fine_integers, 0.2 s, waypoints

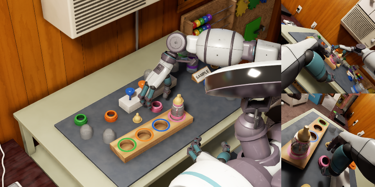R 735 -273 65, 0 1 -100, 6 100 1, 71, tips 21 12 153, 30 103 155, 5 103 154. L 386 -198 133, 60 -77 -22, -79 -62 0, 68, tips 21 -14 153, 30 -102 155, 6 -102 154. Base. Camera -217 691 1269, 56 -51 -66, -67 -74 1
73521,-27261,6520,-997,-31356,-123,7065,2100,1228,15291,2968,10333,15471,525,10332,15421,38575,-19777,13346,18943,-9224,15078,6819,2139,-1361,15333,2968,-10193,15469,597,-10246,15443,0,0,0

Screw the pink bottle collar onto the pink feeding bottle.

73491,-27309,6477,-982,-31366,-84,7119,2106,1239,15294,2965,10354,15471,528,10352,15425,38522,-19782,13381,18933,-9229,15082,6829,2156,-1411,15334,2964,-10192,15471,599,-10263,15447,3,9,0
